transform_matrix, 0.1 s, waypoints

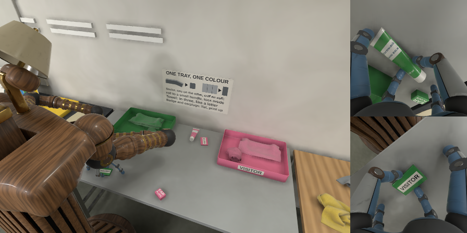R 310 11 818, 0 1 -100, 98 19 0, 50, tips 0 -34 179, 115 0 177, 0 35 178, -125 0 171. L 567 168 822, 7 0 -100, -99 11 -7, 32, tips 0 26 179, 115 0 177, 0 -26 178, -117 0 177. Base. Camera -354 -724 1908, 76 27 -60, 33 -94 -1
right matrix: -0.190 0.982 -0.005 0.310 0.982 0.190 0.005 0.011 0.006 -0.004 -1.000 0.818; gripper: 0.050; thumb: 0.000 -0.034 0.179; index: 0.115 0.000 0.177; middle: 0.000 0.035 0.178; ring: -0.125 0.000 0.171
left matrix: -0.111 -0.991 0.074 0.567 -0.994 0.111 0.002 0.168 -0.010 -0.074 -0.997 0.822; gripper: 0.032; thumb: 0.000 0.026 0.179; index: 0.115 0.000 0.177; middle: 0.000 -0.026 0.178; ring: -0.117 0.000 0.177
base: 0.000 0.000 0.000

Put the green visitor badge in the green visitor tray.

right matrix: -0.198 0.980 0.000 0.310 0.980 0.198 -0.004 0.011 -0.004 -0.001 -1.000 0.817; gripper: 0.035; thumb: 0.000 -0.026 0.175; middle: 0.000 0.024 0.173; ring: -0.128 0.000 0.170
left matrix: -0.119 -0.989 0.082 0.567 -0.993 0.119 -0.003 0.168 -0.007 -0.082 -0.997 0.822; gripper: 0.018; thumb: 0.000 0.018 0.175; middle: 0.000 -0.015 0.173; ring: -0.116 0.000 0.177
base: 0.000 0.001 0.000
